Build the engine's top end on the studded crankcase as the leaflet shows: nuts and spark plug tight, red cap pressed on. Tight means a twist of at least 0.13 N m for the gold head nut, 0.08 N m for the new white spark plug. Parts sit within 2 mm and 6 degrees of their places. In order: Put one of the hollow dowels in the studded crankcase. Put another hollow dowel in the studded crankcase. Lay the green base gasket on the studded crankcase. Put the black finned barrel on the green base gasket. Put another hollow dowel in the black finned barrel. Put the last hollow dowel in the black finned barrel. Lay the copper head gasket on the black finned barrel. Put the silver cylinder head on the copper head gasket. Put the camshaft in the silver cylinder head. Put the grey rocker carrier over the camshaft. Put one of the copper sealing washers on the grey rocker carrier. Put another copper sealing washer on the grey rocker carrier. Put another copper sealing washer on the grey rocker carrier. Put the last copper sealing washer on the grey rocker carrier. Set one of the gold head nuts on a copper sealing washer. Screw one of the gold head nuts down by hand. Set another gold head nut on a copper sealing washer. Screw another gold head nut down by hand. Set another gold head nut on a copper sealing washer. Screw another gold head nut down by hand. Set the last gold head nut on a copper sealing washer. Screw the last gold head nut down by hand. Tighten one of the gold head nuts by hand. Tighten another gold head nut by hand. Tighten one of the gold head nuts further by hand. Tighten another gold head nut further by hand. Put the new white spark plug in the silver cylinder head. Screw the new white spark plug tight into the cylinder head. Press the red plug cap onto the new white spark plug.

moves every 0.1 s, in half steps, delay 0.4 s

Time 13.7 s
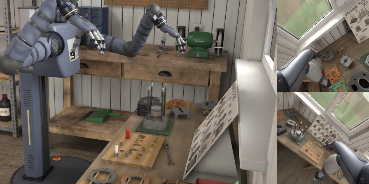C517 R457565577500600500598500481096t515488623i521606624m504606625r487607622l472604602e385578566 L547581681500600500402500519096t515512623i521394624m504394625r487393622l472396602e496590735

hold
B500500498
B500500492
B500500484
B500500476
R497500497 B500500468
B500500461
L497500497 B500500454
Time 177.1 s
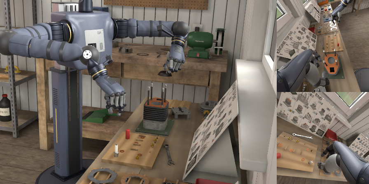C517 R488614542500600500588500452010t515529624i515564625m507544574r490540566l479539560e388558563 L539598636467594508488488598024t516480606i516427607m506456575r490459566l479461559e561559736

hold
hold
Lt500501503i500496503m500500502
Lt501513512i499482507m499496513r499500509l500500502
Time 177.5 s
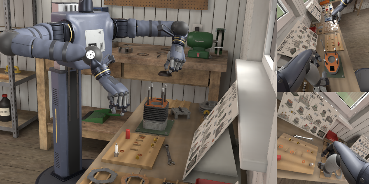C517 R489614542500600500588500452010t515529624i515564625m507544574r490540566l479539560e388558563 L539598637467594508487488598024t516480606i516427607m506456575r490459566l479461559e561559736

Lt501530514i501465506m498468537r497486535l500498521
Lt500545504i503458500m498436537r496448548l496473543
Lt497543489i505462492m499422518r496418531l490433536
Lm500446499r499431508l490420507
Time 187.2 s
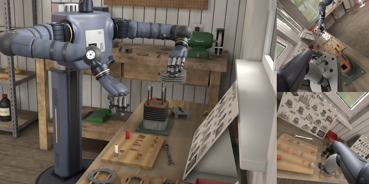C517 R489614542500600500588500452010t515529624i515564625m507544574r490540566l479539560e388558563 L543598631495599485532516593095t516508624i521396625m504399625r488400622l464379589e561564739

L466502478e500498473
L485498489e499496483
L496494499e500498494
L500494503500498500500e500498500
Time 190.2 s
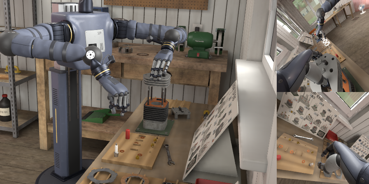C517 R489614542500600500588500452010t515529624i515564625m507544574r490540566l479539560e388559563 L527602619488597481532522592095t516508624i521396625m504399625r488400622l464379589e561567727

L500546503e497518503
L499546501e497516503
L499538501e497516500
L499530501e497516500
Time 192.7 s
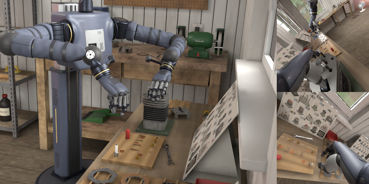C517 R489614542500600500588500452010t515529624i515564625m507544574r490540566l479539560e388558563 L526624619488597481532522592096t511514621i522386621m504385624r487387619l464379589e560577727

L500472500
L499462499
L500456500
L500444500
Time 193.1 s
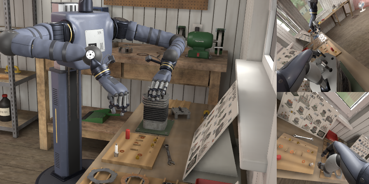C517 R489614542500600500588500452010t515529624i515564625m507544574r490540566l479539560e388558563 L527623619488597481532522592096t511514621i522386621m504385624r487386619l464379589e560576727

L500436500
L499446501e504470501
L499462501
L500480500
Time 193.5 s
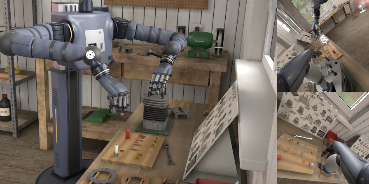C517 R489614542500600500588500452010t515529624i515564625m507544574r490540566l479539560e388558563 L527613619488597481532522592096t511514621i522387621m504385624r487386619l464379589e560572727

hold
hold
hold
hold
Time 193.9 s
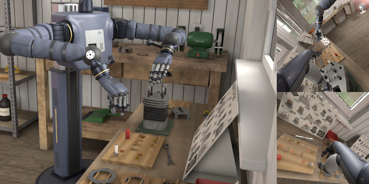C517 R489614542500600500588500452010t515529624i515564625m507544574r490540566l479539560e388558563 L526604619488597481532522592096t511514621i522386621m504385624r487386619l464379589e561568727

hold
hold
L501502499
hold
L500500500
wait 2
Li500501500m500501500
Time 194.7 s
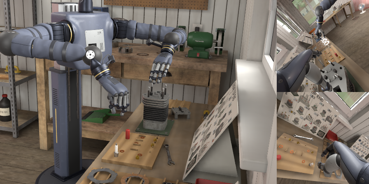C517 R489614542500600500588500452010t515529624i515564625m507544574r490540566l479539560e388558563 L527604619488597481532522592096t511514621i522386621m504385624r487386619l464379589e561568727

Lt501500501i498503501m500518501r500509503l500501501
Lt503499501i496505502m501552489r501542500l504522514
Lt503499501i494506502m502565465r502569475l511558512
Lt503499501m502548454r503561449l514577482
Lm502521463r501532452l511558460
Lr501506474l504524464
Lm500502493r500500491l500503481
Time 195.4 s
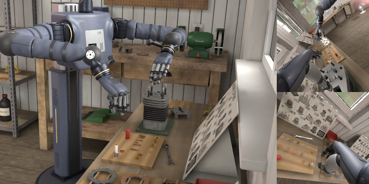C517 R489614542500600500588500452010t515529624i515564625m507544574r490540566l479539560e388558563 L527604619488597481532522592092t513513622i519390622m504422621r487413622l466392598e561568727

Lr500499496l500500494
Lr500499497l501500496
Lr501500498l501500498
L500498500
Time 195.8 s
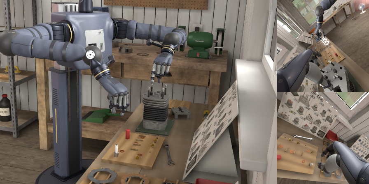C517 R489614542500600500588500452010t515529624i515564625m507544574r490540566l479539560e388558563 L527604619488597481532522592072t515513623i515394623m506456577r490460571l478461565e561568727

L503486503r500500499
L513470506501500499500
L541474518503498494500
L571488532504498493500
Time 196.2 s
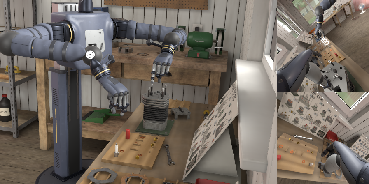C517 R489614542500600500588500452010t515529624i515564625m507544574r490540566l479539560e388558563 L527604619488597481532522592072t515513623i515394623m506457574r490460567l479461560e561568727

L588510539505498491500
L593528540505496488500e498500538
L588546539505496488500
L581558535507498490500
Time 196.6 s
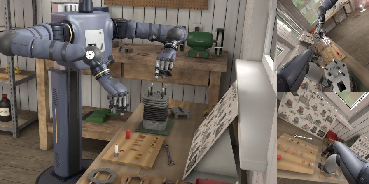C517 R489614542500600500588500452010t515529624i515564625m507544574r490540566l479539560e388558563 L536599623492598483532519593072t515513623i515394623m506457574r490460566l479461560e561566731

L578566533507498490500
L580566534505496491500
L578564536505496491500
L578564536507498490500e496514510
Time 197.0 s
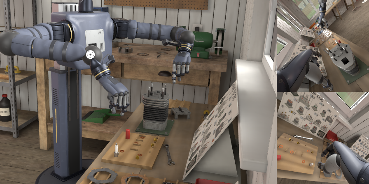C517 R489614542500600500588500452010t515529624i515564625m507544574r490540566l479539560e388558563 L555609632500599487531513594072t515513623i515394623m506457574r490460566l479461560e560568739

L580564534505498488500e497514503
L578564533504496490500e497518500
L574564532505496491500
L565564529505498491500
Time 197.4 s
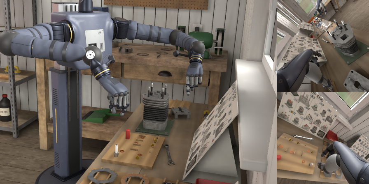C517 R489614542500600500588500452010t515529624i515564625m507544574r490540566l479539560e388558563 L573624640507599491529507595072t515513623i515394623m506457574r490460566l479461560e559572742

L545554519
L520542510501500496500
L506524503
L500508500
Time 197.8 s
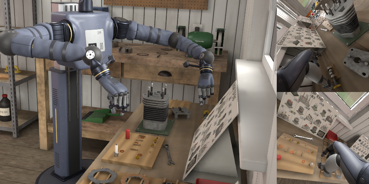C517 R489614542500600500588500452010t515529624i515564625m507544574r490540566l479539560e388558563 L590638647514599495528501596072t515513623i515394623m506457574r490460566l479461560e559577742

hold
hold
hold
hold
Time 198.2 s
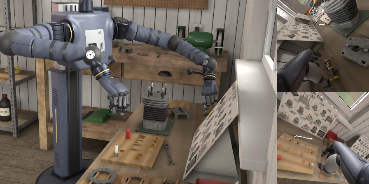C517 R489614542500600500588500452010t515529624i515564625m507544574r490540566l479539560e388558563 L593644648515599495528500596072t515513623i515394623m506457574r490460566l479461560e558580740

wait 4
L500512500500496500500
L500524500501492501500
L500530500
L500530500500498500500
L500526500
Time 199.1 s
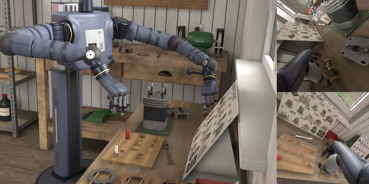C517 R489614542500600500588500452010t515529624i515564625m507544574r490540566l479539560e388558563 L593645648516599495527500596072t515513623i515394623m506457574r490460566l479461560e558580741

L500518500
hold
hold
L500500500
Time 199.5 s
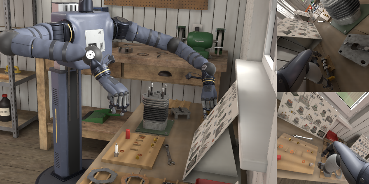C517 R489614542500600500588500452010t515529624i515564625m507544574r490540566l479539560e388558563 L593652648515599497524500597072t515513623i515394623m506457574r490460566l479461560e557583739

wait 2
Lt500497501i500508502
Lt500489502i500511502
Lt500495502i500510503m500500499l500500499
Lt500497500i500503500m500499500l501500500
Lt500498500i500504500
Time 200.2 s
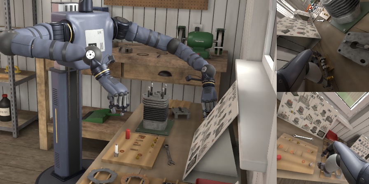C517 R489614542500600500588500452010t515529624i515564625m507544574r490540566l479539560e388558563 L593653648515599496524500597071t515512623i515396624m506457574r490460566l479461560e557584739

Lt500490502i500510501m500500498r500500498l500500499
Lt500483503i500516502m500500497r500500497l500500497
Lt500483502i500518501
Lt500483502m501500497r500500497l501499497
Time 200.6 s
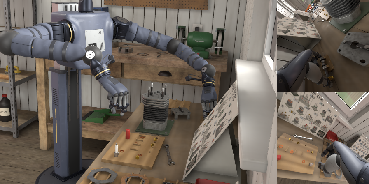C517 R489614542500600500588500452010t515529624i515564625m507544574r490540566l479539560e388558563 L593653648515599496524500597061t515506624i515404626m506456574r490460566l479461560e557584739

Li501519501m501500497r500500497
Lm500500497l501499498
Li501518501m500500497r500500497l500500498
hold
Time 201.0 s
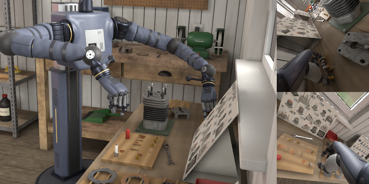C517 R489614542500600500588500452010t515529624i515564625m507544574r490540566l479539560e388558563 L593653648515599496524500597057t515503625i515405626m506456571r490460563l479461557e557584739

Lm500500497r500499497l500500498
hold
Lt500485502m500500497r500499498l500499498
hold
hold
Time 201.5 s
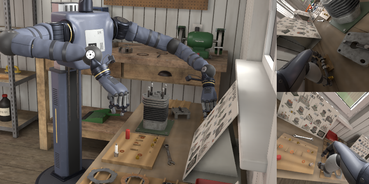C517 R489614542500600500588500452010t515529624i515564625m507544574r490540566l479539560e388558563 L593653648515599496524500597057t515503625i515405626m506456566r490460559l479460553e557584739

L500496500m500499499r500499499l500499499
L500492500
L500488500
L500486500r499499499
L500484500e503486503
L500480500
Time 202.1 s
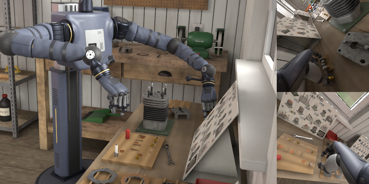C517 R489614542500600500588500452010t515529624i515564625m507544574r490540566l479539560e388558563 L593652648515599496524500597058t515503625i515405626m506456563r490459557l478459551e557584739

L500486500
hold
hold
L500482500
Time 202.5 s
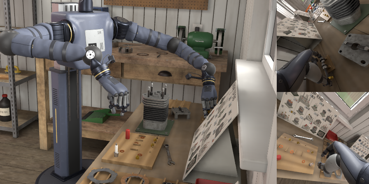C517 R489614542500600500588500452010t515529624i515564625m507544574r490540566l479539560e388558563 L593649648515599496524500597058t515503625i515405626m506455563r490458556l478458551e558581740

L500460500
L496436499
L487420496
L464422486
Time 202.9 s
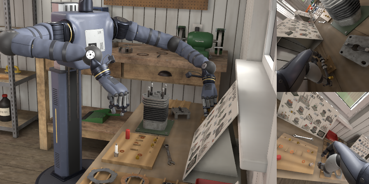C517 R489614542500600500588500452010t515529624i515564625m507544574r490540566l479539560e388558563 L593648648515599497524500597058t515503625i515405626m506455563r490458556l478458551e558580740

L438432476e505464510
L425440470
L422442467
L420444469
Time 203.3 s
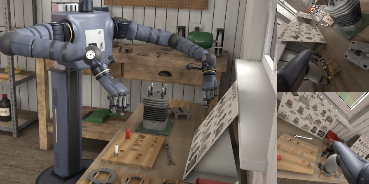C517 R489614542500600500588500452010t515529624i515564625m507544574r490540566l479539560e388558563 L591633647515599496524500597058t515503625i515406626m506455563r490458556l478458551e559574743

L420442469499502501500
L420442469
L420444469e506472470
L420446469e505468467
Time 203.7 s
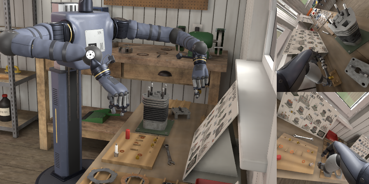C517 R489614542500600500588500452010t515529624i515564625m507544574r490540566l479539560e388558563 L574620641515599496524500597058t515503625i515405626m506455563r490458556l478458551e560568742

L419448467
L415460466
L412476466
L416500468
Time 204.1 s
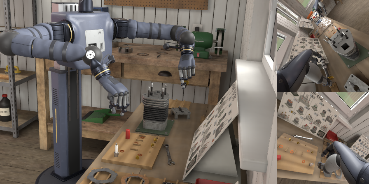C517 R489614542500600500588500452010t515529624i515564625m507544574r490540566l479539560e388559563 L557607634515599496525500597058t515503625i515406626m506455563r490458556l478458551e561562737

L431520472499502501500
L458532484
L484532497
L499518501
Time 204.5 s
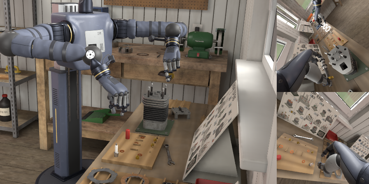C517 R489614542500600500588500452010t515529624i515564625m507544574r490540566l479539560e388559563 L538600626515599496525500597058t515503625i515405626m506455563r490458556l478458551e561559726

hold
L500500500
hold
L500500500
